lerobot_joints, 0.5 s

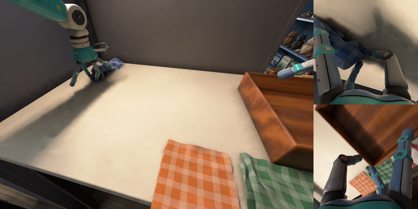R joints 102 68 -109 130 74 -58 -92, 401 -237 172, 28 0 -96, -96 2 -28, 26, tips 0 -20 123, 90 0 114, 0 20 123, -96 0 109. L joints 74 49 -102 51 -69 60 -95, 567 410 24, 1 -1 -100, -28 -96 1, 24, tips 0 19 123, 95 0 109, 0 -19 123, -93 0 111. Torso joints 527. Base. Head 14 40. Camera 159 21 280, 74 19 -65, 25 -97 0
{"right_j1.pos": 102.0, "right_j2.pos": 67.6, "right_j3.pos": -109.1, "right_j4.pos": 130.5, "right_j5.pos": 74.4, "right_j6.pos": -58.4, "right_j7.pos": -92.0, "right_grip.pos": 21, "right_thumb_x.pos": 0.0, "right_thumb_y.pos": -19.7, "right_thumb_z.pos": 122.9, "right_index_x.pos": 89.9, "right_index_y.pos": 0.0, "right_index_z.pos": 113.9, "right_middle_x.pos": 0.0, "right_middle_y.pos": 20.0, "right_middle_z.pos": 123.0, "right_ring_x.pos": -95.9, "right_ring_y.pos": 0.0, "right_ring_z.pos": 108.9, "left_j1.pos": 74.3, "left_j2.pos": 49.0, "left_j3.pos": -102.2, "left_j4.pos": 50.8, "left_j5.pos": -68.7, "left_j6.pos": 60.2, "left_j7.pos": -95.1, "left_grip.pos": 19, "left_thumb_x.pos": 0.0, "left_thumb_y.pos": 18.8, "left_thumb_z.pos": 123.0, "left_index_x.pos": 95.3, "left_index_y.pos": 0.0, "left_index_z.pos": 109.4, "left_middle_x.pos": 0.0, "left_middle_y.pos": -19.1, "left_middle_z.pos": 123.0, "left_ring_x.pos": -93.1, "left_ring_y.pos": 0.0, "left_ring_z.pos": 111.3, "t1.pos": 526.8, "forward.pos": 0.0, "left.pos": 0.0, "turn_left.pos": 0.0, "pan.pos": 14.2, "tilt.pos": 40.1}

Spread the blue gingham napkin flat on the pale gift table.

{"right_j1.pos": 102.0, "right_j2.pos": 67.6, "right_j3.pos": -109.1, "right_j4.pos": 130.5, "right_j5.pos": 74.4, "right_j6.pos": -58.4, "right_j7.pos": -92.0, "right_grip.pos": 21, "right_thumb_x.pos": 0.0, "right_thumb_y.pos": -19.5, "right_thumb_z.pos": 122.9, "right_index_x.pos": 93.3, "right_index_y.pos": 0.0, "right_index_z.pos": 110.7, "right_middle_x.pos": 0.0, "right_middle_y.pos": 20.1, "right_middle_z.pos": 123.0, "right_ring_x.pos": -95.6, "right_ring_y.pos": 0.0, "right_ring_z.pos": 109.2, "left_j1.pos": 73.4, "left_j2.pos": 47.8, "left_j3.pos": -101.8, "left_j4.pos": 48.2, "left_j5.pos": -68.3, "left_j6.pos": 60.3, "left_j7.pos": -96.6, "left_grip.pos": 20, "left_thumb_x.pos": 0.0, "left_thumb_y.pos": 18.2, "left_thumb_z.pos": 122.4, "left_index_x.pos": 96.1, "left_index_y.pos": 0.0, "left_index_z.pos": 108.0, "left_middle_x.pos": 0.0, "left_middle_y.pos": -19.0, "left_middle_z.pos": 123.2, "left_ring_x.pos": -95.2, "left_ring_y.pos": 0.0, "left_ring_z.pos": 109.1, "t1.pos": 526.8, "forward.pos": 0.0, "left.pos": 0.0, "turn_left.pos": 0.0, "pan.pos": 14.2, "tilt.pos": 40.1}
